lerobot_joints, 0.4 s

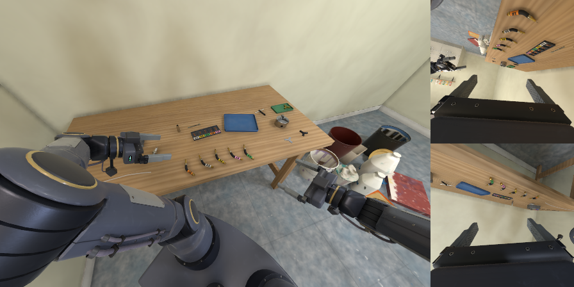R joints -17 19 -23 125 79 57 25, 407 -37 186, 26 91 -33, -95 18 -24, 110. L joints 50 -25 -35 120 40 88 65, 199 386 263, 78 -39 -48, 39 92 -11, 110. Torso joints 445. Camera 35 44 656, 54 37 -75, 56 -83 0
{"right_j1.pos": -17.2, "right_j2.pos": 18.7, "right_j3.pos": -22.7, "right_j4.pos": 125.5, "right_j5.pos": 79.1, "right_j6.pos": 57.5, "right_j7.pos": 24.7, "right_grip.pos": 100, "left_j1.pos": 49.7, "left_j2.pos": -24.6, "left_j3.pos": -34.8, "left_j4.pos": 120.1, "left_j5.pos": 40.1, "left_j6.pos": 88.0, "left_j7.pos": 65.1, "left_grip.pos": 100, "t1.pos": 445.0}

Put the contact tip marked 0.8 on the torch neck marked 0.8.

{"right_j1.pos": -21.6, "right_j2.pos": 21.2, "right_j3.pos": -19.8, "right_j4.pos": 122.3, "right_j5.pos": 75.0, "right_j6.pos": 53.0, "right_j7.pos": 17.6, "right_grip.pos": 64, "left_j1.pos": 45.0, "left_j2.pos": -19.6, "left_j3.pos": -27.4, "left_j4.pos": 116.8, "left_j5.pos": 36.5, "left_j6.pos": 80.5, "left_j7.pos": 59.5, "left_grip.pos": 38, "t1.pos": 445.0}
